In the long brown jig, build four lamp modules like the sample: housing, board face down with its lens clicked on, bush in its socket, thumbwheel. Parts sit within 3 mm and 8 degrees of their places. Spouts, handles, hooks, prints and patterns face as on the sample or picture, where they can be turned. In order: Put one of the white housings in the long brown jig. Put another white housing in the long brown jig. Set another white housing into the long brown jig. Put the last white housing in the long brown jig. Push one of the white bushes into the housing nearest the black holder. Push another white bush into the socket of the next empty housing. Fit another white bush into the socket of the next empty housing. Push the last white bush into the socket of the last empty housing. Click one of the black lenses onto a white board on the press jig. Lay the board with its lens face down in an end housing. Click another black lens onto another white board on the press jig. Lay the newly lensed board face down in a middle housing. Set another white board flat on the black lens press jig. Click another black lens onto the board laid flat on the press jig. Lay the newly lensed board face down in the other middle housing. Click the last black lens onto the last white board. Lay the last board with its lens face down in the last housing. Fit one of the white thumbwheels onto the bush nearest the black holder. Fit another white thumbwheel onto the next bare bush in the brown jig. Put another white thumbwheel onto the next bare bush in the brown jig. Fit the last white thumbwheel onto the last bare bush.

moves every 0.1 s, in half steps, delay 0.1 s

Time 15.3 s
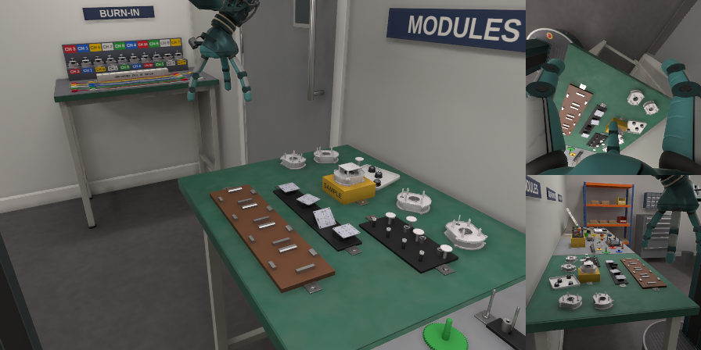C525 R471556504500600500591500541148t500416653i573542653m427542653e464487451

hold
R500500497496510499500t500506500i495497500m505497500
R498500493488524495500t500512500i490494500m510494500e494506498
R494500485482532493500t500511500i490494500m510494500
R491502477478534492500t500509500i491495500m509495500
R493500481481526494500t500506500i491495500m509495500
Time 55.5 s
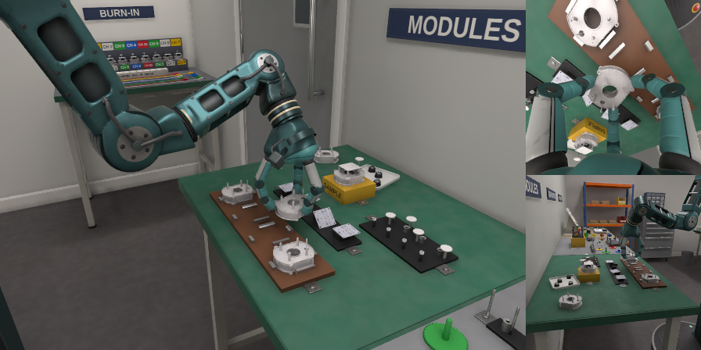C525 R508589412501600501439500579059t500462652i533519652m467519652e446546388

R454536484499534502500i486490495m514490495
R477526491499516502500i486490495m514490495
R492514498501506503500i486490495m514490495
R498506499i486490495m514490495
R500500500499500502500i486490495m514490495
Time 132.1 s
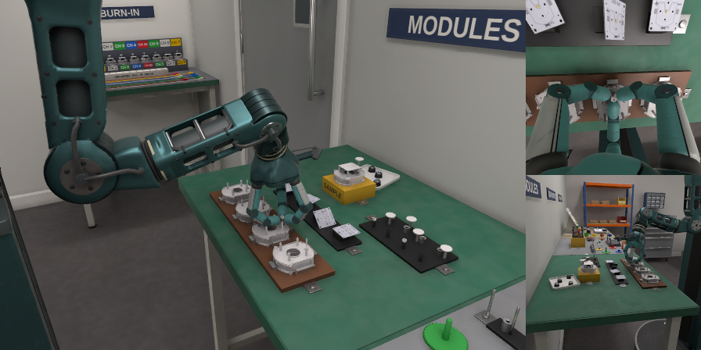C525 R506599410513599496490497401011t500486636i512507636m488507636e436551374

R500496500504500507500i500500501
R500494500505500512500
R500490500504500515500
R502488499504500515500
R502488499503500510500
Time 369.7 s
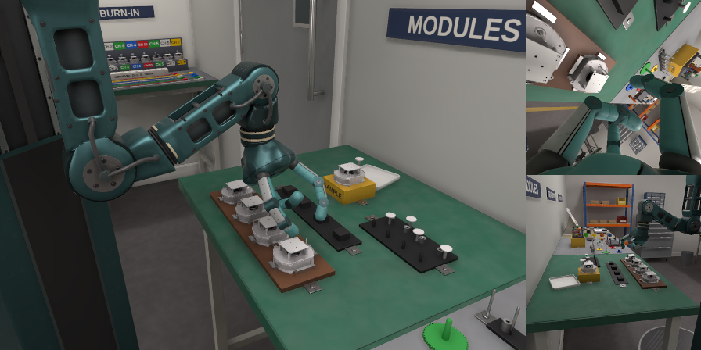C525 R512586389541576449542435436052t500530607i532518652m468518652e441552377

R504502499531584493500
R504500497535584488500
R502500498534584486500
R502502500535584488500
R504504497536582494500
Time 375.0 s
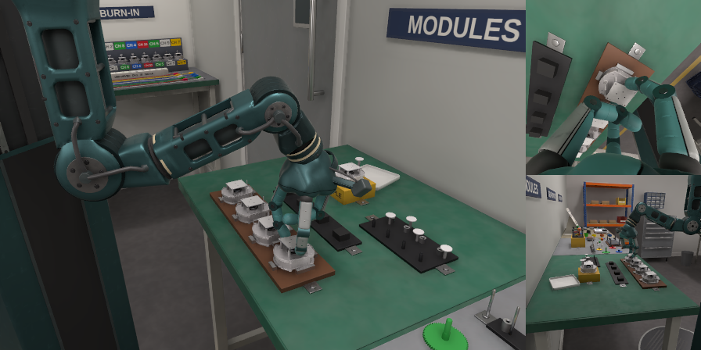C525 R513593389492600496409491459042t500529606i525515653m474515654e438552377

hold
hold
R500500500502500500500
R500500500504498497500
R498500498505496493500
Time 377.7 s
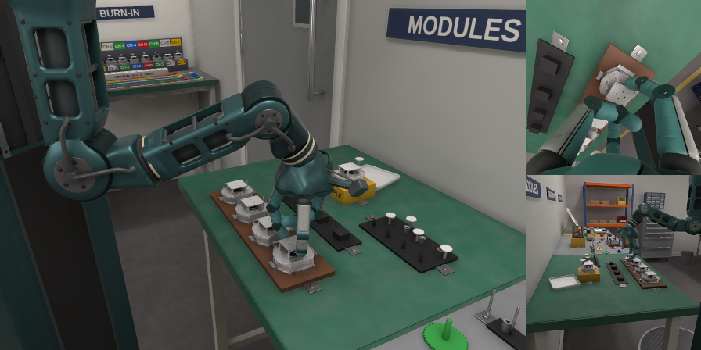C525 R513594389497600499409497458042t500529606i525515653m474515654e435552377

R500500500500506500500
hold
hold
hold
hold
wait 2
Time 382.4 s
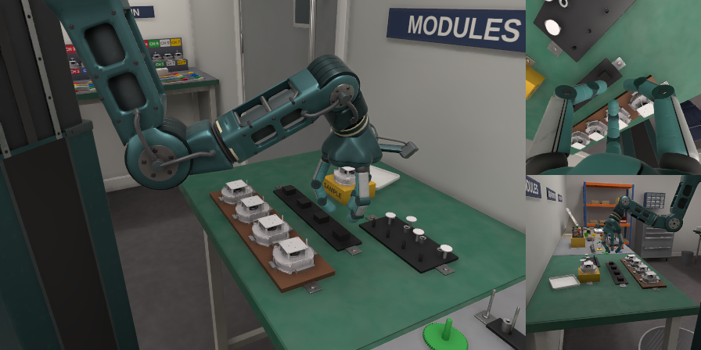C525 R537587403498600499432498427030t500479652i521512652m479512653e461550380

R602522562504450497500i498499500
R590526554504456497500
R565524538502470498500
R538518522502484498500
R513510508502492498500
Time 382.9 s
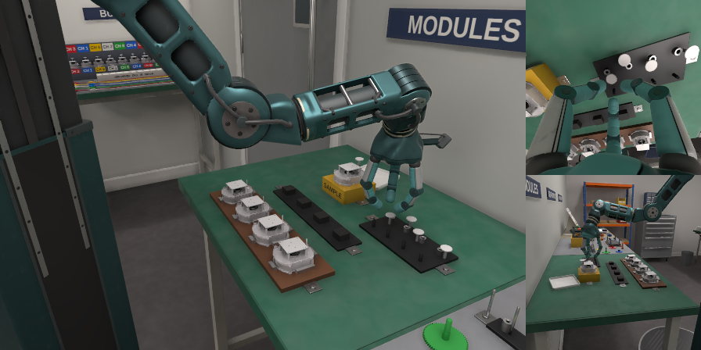C525 R560593417499600499463499407026t500478652i518511653m481511653e488537387

R502502502
hold
hold
hold
hold
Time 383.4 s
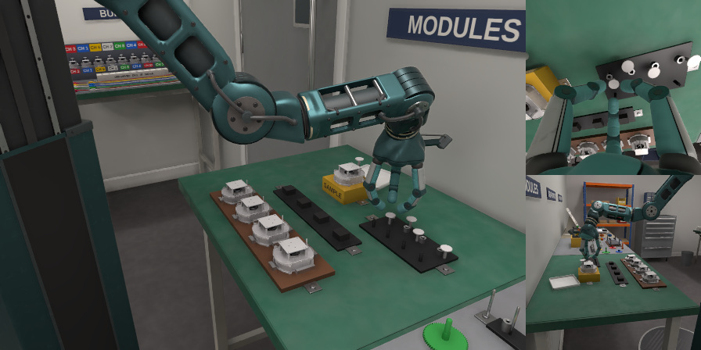C525 R561593418500600500466500406026t500478652i518511653m481511653e490536388

hold
R500506498
R502514498
R502522500
R504524499
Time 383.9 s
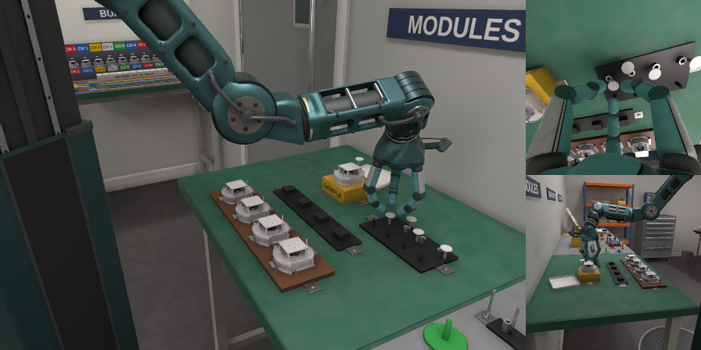C525 R561595418500600500466500406026t500478652i518511653m481511653e490536388

R502522500
R500514500
hold
hold
hold
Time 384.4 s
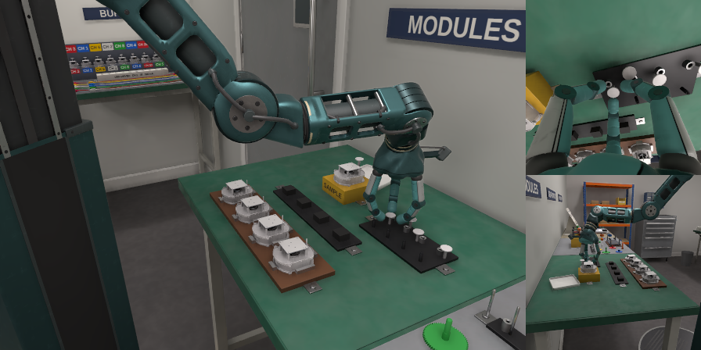C525 R561599418500600500466500406026t500478652i518511653m481511653e491536388

Rt500502500i497499500m503498500
Rt500505500i496497500m505497500
Ri495497500
Rt500505500i496497500m504498500
Rt500501499i497498498m503498498
Rt500503498i495497497m507496496
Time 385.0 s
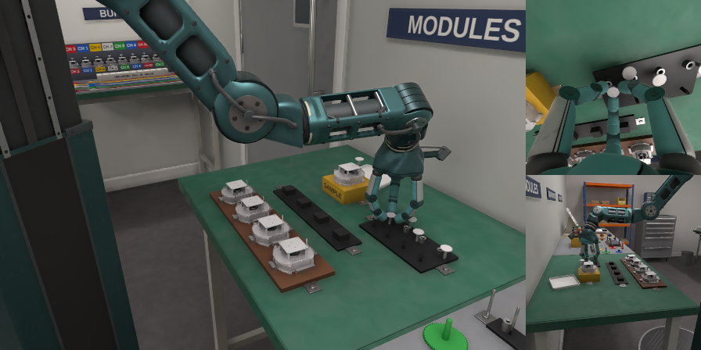C525 R561599418500600500466500406018t500483652i515509653m485509653e491536388

hold
Rm505497498
hold
hold
R500496500
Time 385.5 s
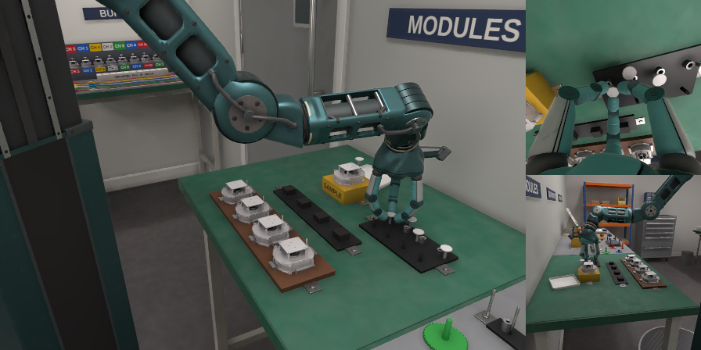C525 R561599418500600500466500406016t500483652i514508652m486508652e491536388

R500490498
R497478496
R491466493500498500500
R471460485500494500500
R450458470500490500500
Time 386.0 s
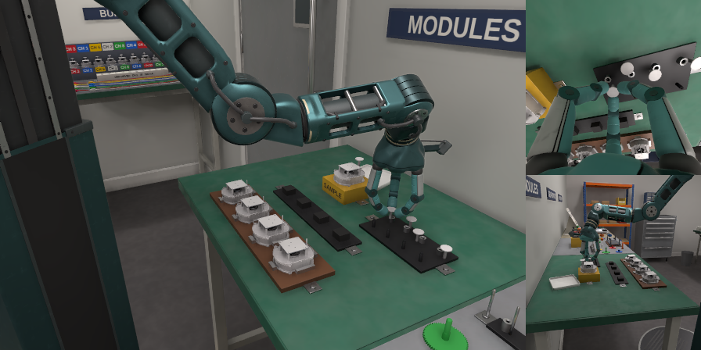C525 R560595417500600500466500406016t500483652i514508652m486508652e490536387

R426462456500486500500
R410468446500484500500
R401476441498484502500
R401480439498484502500
R401488439500484502500
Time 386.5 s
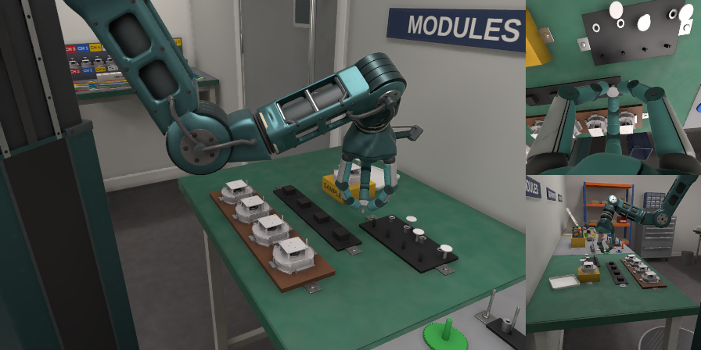C525 R541585405501600500478500403016t500483652i514508652m486508652e473546381

R401496439500484502500
R414506447498486502500
R432516458498490502500
R460520476
R480518489
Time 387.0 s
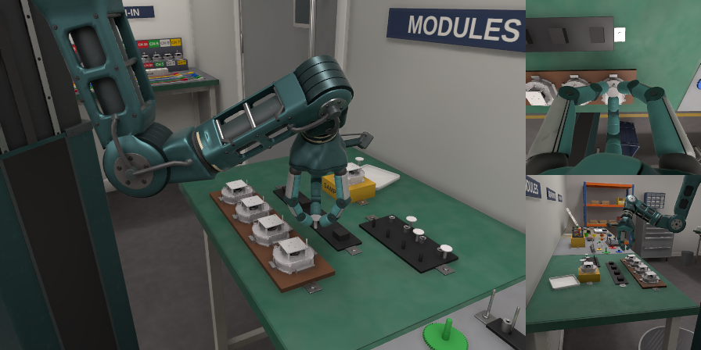C525 R518585391501600500490500401016t500483652i514508652m486508652e454551377

R493512497t500504499i497496498m504496498
Ri497496498m504496498
Ri497496498m504496498
Ri497496498m504496497
Ri497496498m504496497
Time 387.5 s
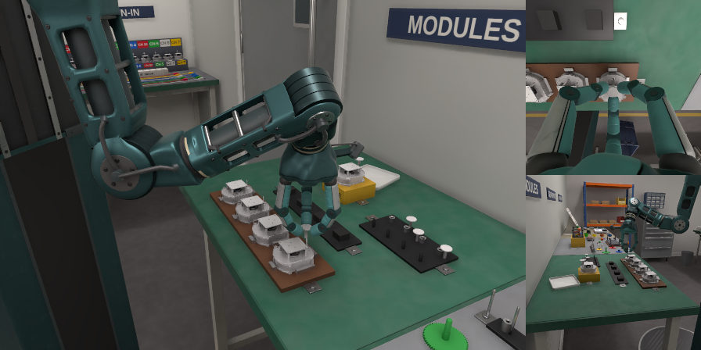C525 R515588390500600500490500400016t500483652i514508652m486508653e451551377

Ri497496498m504496497
Ri497496498m504496498
Ri497496498m504496498
Rt500504498i497496498m504496498
Ri497496498m504496498
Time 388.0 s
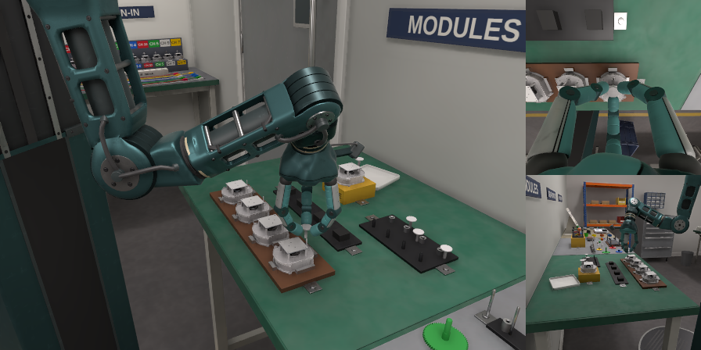C525 R515588390500600500490500400016t500483652i514508652m486508652e451551377

Ri497496498m504496498
R502502500i497496498m504496498
R502504502i497496498m504496498
R502504502i497496498m504496498
Ri497496498m504496498
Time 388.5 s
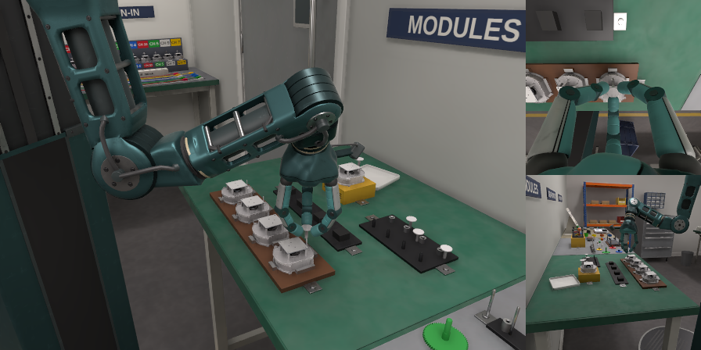C525 R516588390500600500490500400016t500484652i514508652m486508652e451551377

Ri497496498m504496498
Ri497496498m504496497
Ri497496498m504496497
Ri497496498m504496498
R498502498i497496498m504496498
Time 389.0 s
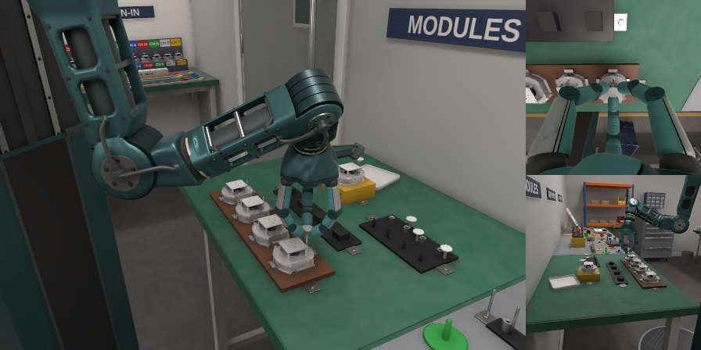C525 R516588390500600500490500400016t500483652i514508652m486508652e452551377

Ri497496498m504496498
R498504498i497496498m504496498
R500504500i497496498m504496498
R500504500i497496498m504496498
Ri497496498m504496498
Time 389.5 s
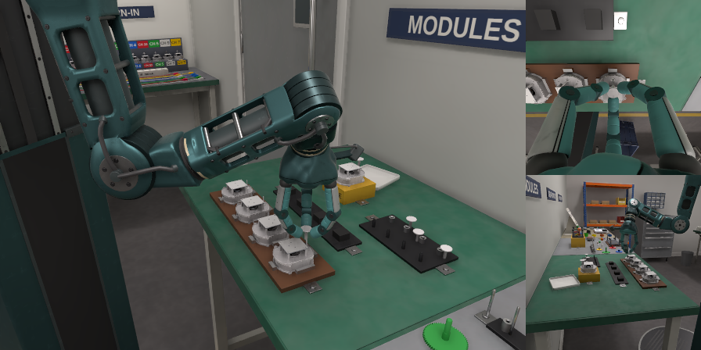C525 R515589390500600500490500400015t500484652i514508652m486508652e451551377

R500504500i497497498m504496498
Ri497497498m504496498
Rt500502499i496497498m505497498
hold
Rm502499499
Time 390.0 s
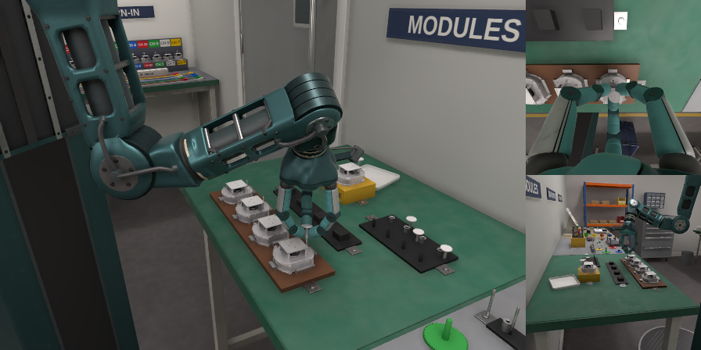C525 R515589390500600500490500400008t500487651i511506650m490506651e451552377

Rt500501500
hold
hold
R502500500504502499500i498499500
R502500500510506498500
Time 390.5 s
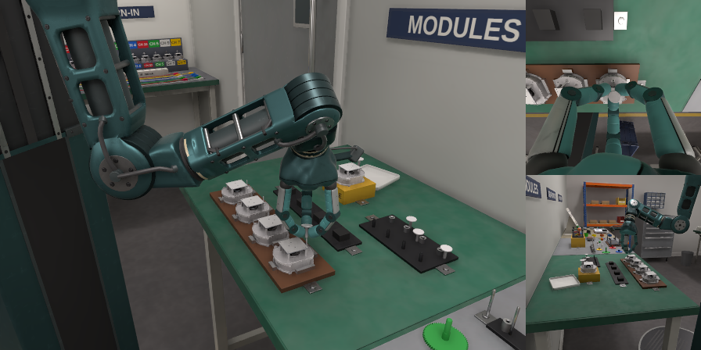C525 R515589390500600500490500400007t500487651i510506650m490505650e451552377

R500500500518510497500m502499499
R500500500524512496500
R502502498525514494500t500501500i498499499
R502502498525514494500
R502502500525514494500
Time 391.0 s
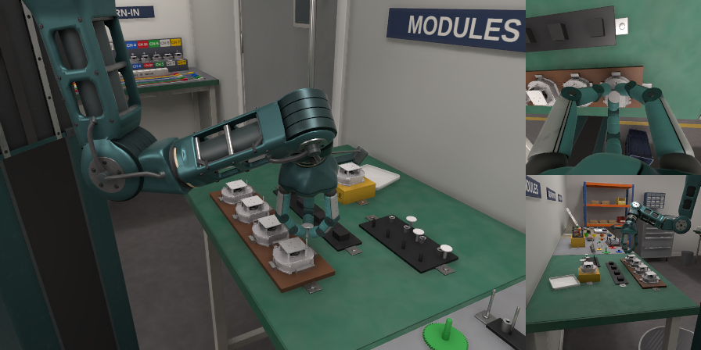C525 R516590390504599516482516403007t500487651i510506651m490505650e448552376

R500502500524514496500m503498499
R500502500520512497500
R500504500514508498500
R498504500506504499500
hold
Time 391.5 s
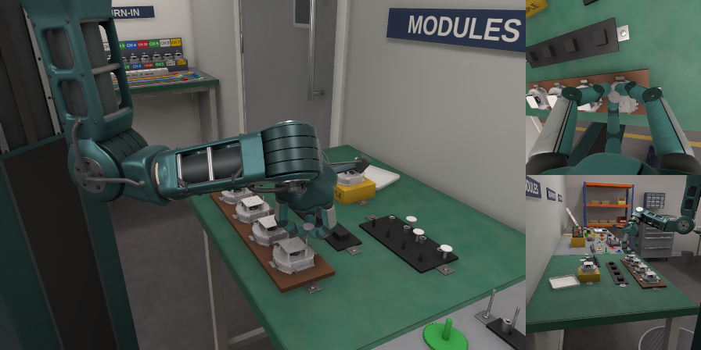C525 R516590391510593534472535411006t500488651i510506651m491505651e444552376

R500502500
R500502500500500500500
hold
hold
hold
hold
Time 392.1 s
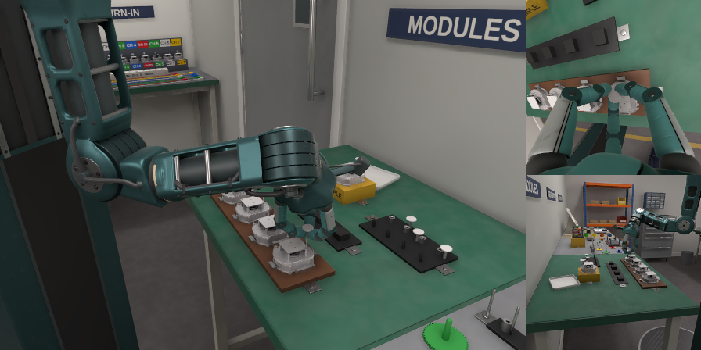C525 R516590391511593534472536411006t500488651i510506651m491505651e443552377

hold
R500500502498500500500
R500500502496500501500
R500500500492500501500
R500500500490500500500
R498500502492500499500
R498500502494500501500
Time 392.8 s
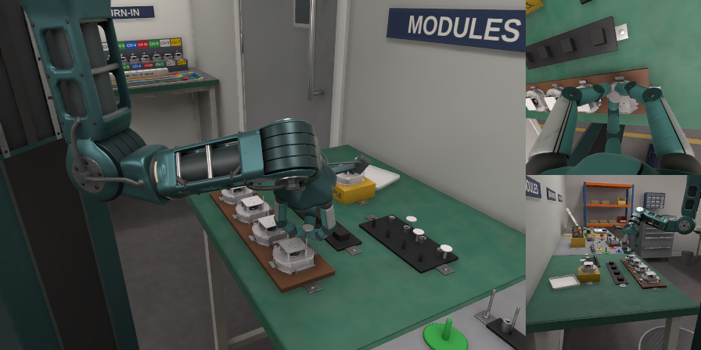C525 R516591391510595530472531409006t500488651i510506651m491505651e443552377

hold
hold
hold
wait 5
R500502500
hold
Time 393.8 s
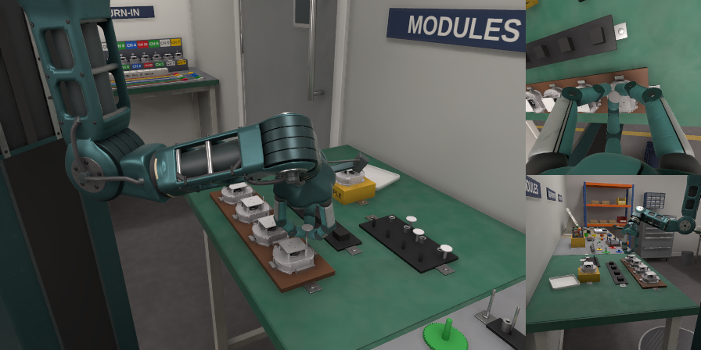C525 R516591391510596527471529409006t500488651i510506651m491505651e443552377

hold
R498502500
hold
R500502500
R500502500
hold
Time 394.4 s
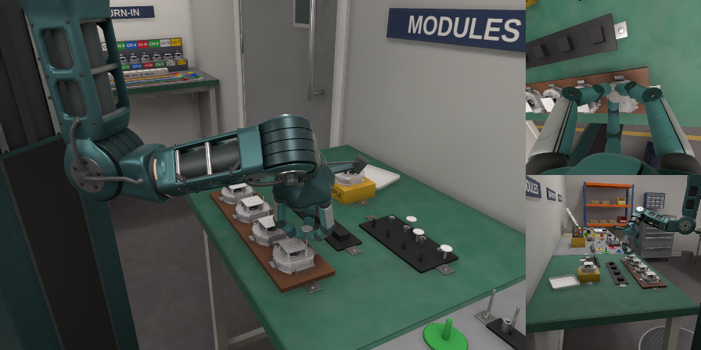C525 R516591391510596527471529409006t500488651i510506651m491505651e442552377

hold
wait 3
R500502500
R502504500
hold
R500500500
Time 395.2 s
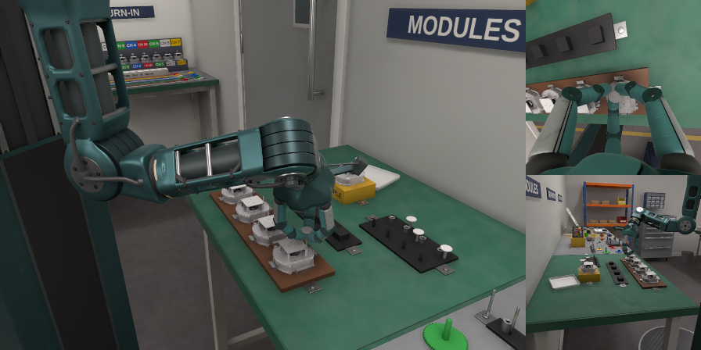C525 R516592391510596527472529409006t500488651i510506651m491505651e442552377

Ri499499500m501500500
hold
Rt500499501
Rt500497501i502501500m498501500
R500498500t500492501i507504501m493504501
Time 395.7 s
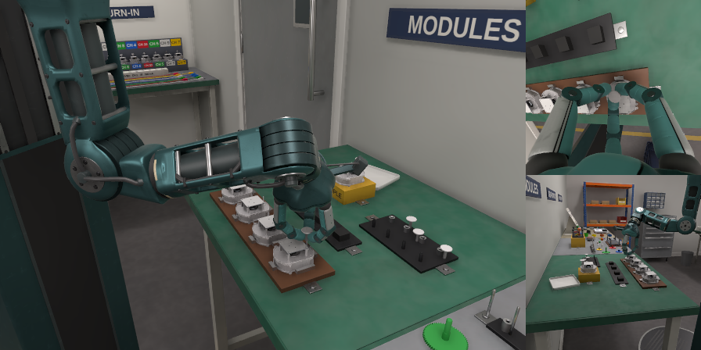C525 R516592391510596527472529409007t500487651i510506651m490506651e442552377

Rt500490501i510506501m490506501
Rm491505501
hold
hold
Rm498501501
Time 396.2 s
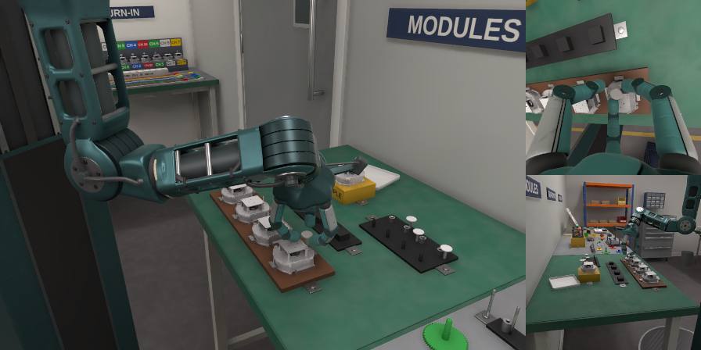C525 R516592391510596527471529409029t500477652i520511652m481511652e442552377

hold
Rm498501501
hold
hold
Rm498501501
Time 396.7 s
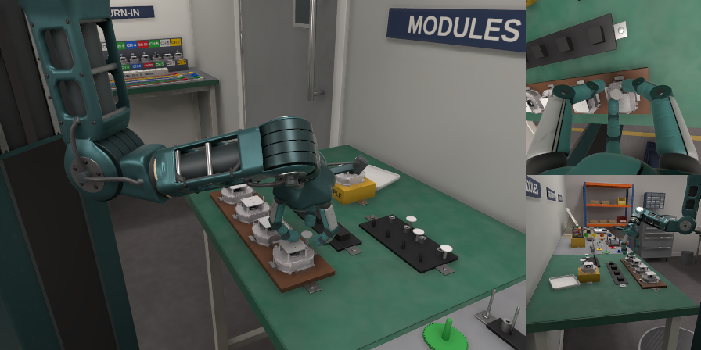C525 R516592391510596527471529409030t500477653i520512652m480511652e442552377

hold
Rm497502501
hold
hold
hold
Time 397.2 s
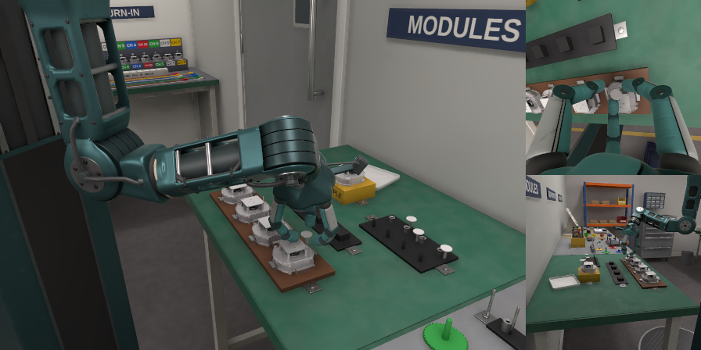C525 R516591391510596527471529409030t500477653i520512652m480512652e443552377

hold
R500498498
R499492496
R499480494
R499470494m501500500
R499470496
R500476498m502499499
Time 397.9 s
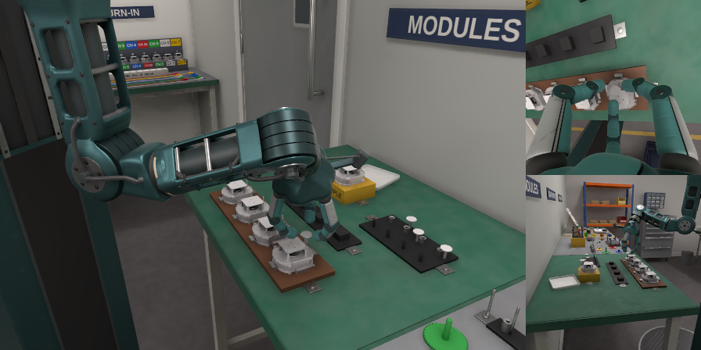C525 R515588390510596527472529409032t500477653i520512652m478513653e443552377

hold
R500496500
hold
hold
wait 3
R511496502498500500500t500501500i499499500
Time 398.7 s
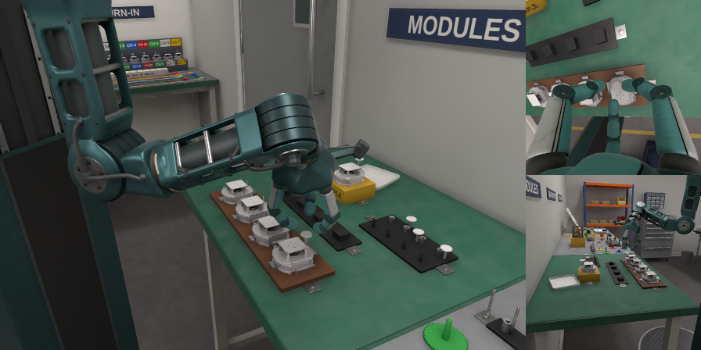C525 R515585390510596527472529409031t500477653i520512652m479512652e444552377

R525490506496498501500t500506498i493496498m506496498
R551488512492494501500t500502500i499499500m501499500
R576490520488490502500t500504499i496498499m504498499
R597498524484488503500t500498501i502501501m499500501
R610506526484488503500
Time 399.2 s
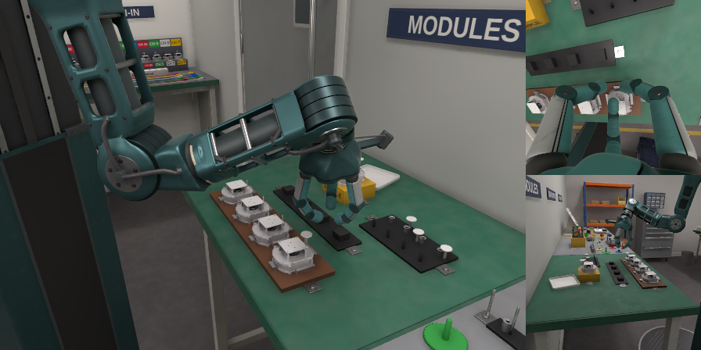C525 R528583393507598521476522405022t500481652i517510652m483510651e455551375

R612514526484488503500t500498501
R608520527484488503500
R604524525484490503500
R597526524486490502500
R584528519488490502500
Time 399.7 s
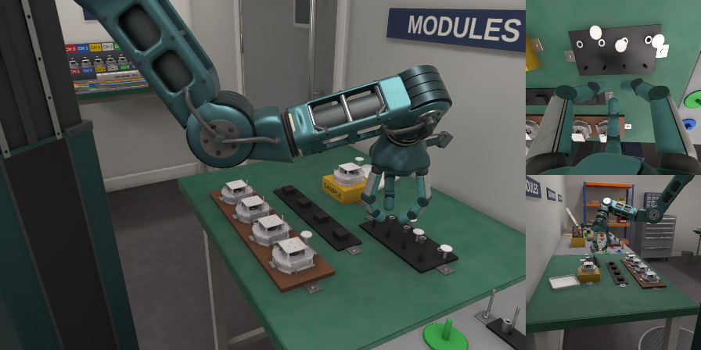C525 R556588399502600506486507401026t500479653i518511652m482510652e484540377

R567528515490492502500
R544522509494496501500
R523514504496498499500
R508506501
hold
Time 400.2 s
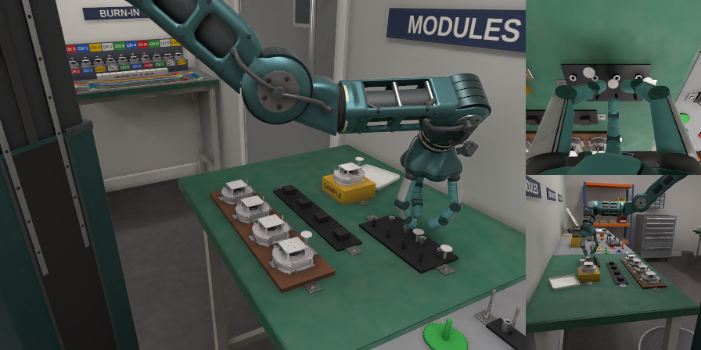C525 R569593402500600499491499400026t500479653i518511652m482510652e502527381

hold
hold
hold
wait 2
R500506500
R500514500
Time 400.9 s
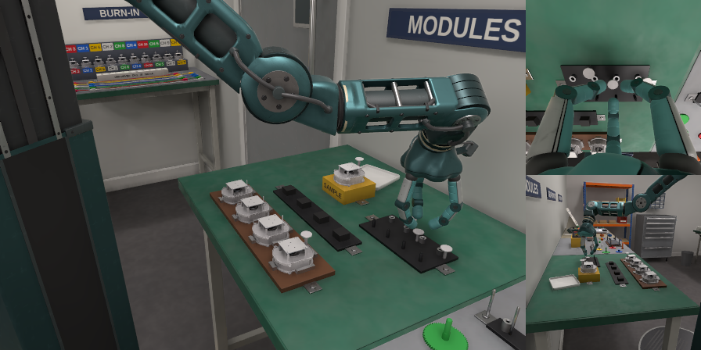C525 R569593402500600500491500400026t500479653i518511652m482510652e502527381

R500522502
R500526502
R500522500
R500512500
R500504500
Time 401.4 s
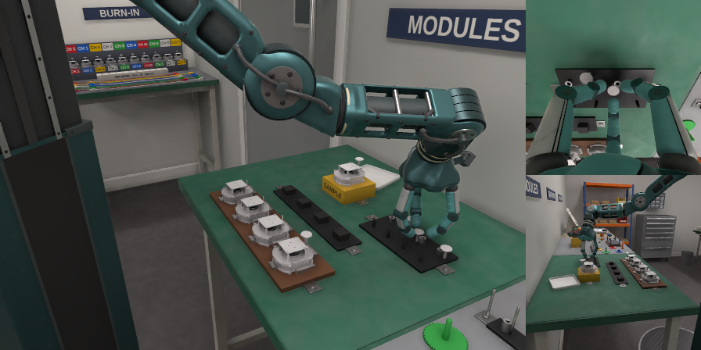C525 R569598402500600500491500400026t500479653i518511652m482510652e503525381

R500502500
hold
hold
Rt500503500i498499500m502499500
Rt500506500i496498500m504498500
hold
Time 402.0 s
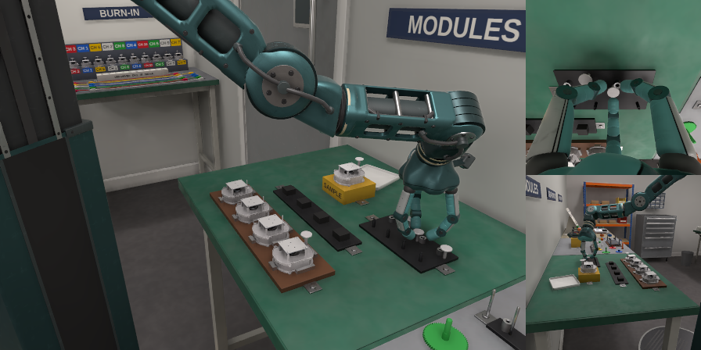C525 R569599402500600500491500400024t500480653i518510652m483510652e504525381

Rt500505500i496498500m504498500
Rt500502499i498499499m502499499
Rt500504497i494497497m505497497
hold
Rt500505498m506497497
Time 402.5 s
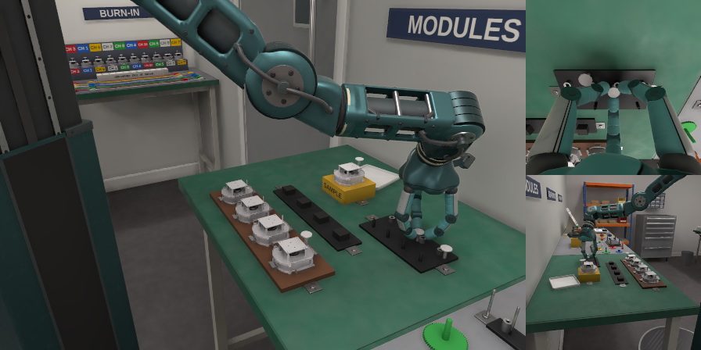C525 R569599402500600500491500400016t500485652i515508652m486508652e504525381

Rm505497498
hold
Ri494497498
hold
R500494500
